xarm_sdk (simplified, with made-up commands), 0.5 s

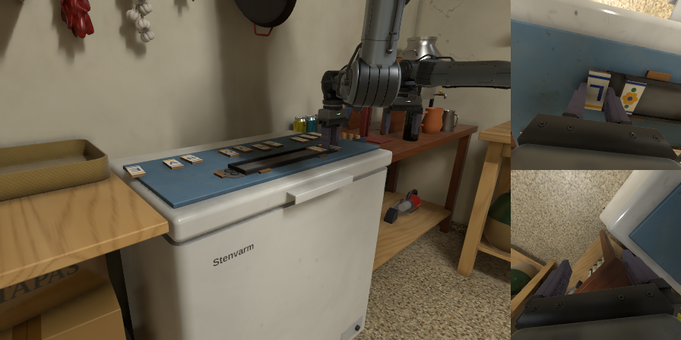R 463 -15 64, 0 0 -100, 0 100 0, 94. L 389 253 29, 0 0 -100, -64 77 0, 34. Base. Camera -629 492 271, 95 2 -31, 2 -100 0
right.set_servo_cartesian([463.4, -15.3, 64.2, -180.0, 0.0, -180.0])
right.set_gripper_position(850)
left.set_servo_cartesian([388.5, 253.2, 28.7, 179.9, -0.1, -140.1])
left.set_gripper_position(309)
base.move(0.0, 0.0, 0.0)

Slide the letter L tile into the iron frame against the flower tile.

right.set_servo_cartesian([462.8, -14.9, 64.3, -180.0, 0.0, -180.0])
left.set_servo_cartesian([356.9, 290.6, 28.3, 179.8, 0.0, -140.0])
left.set_gripper_position(409)
base.move(-0.1, -0.1, 0.0)
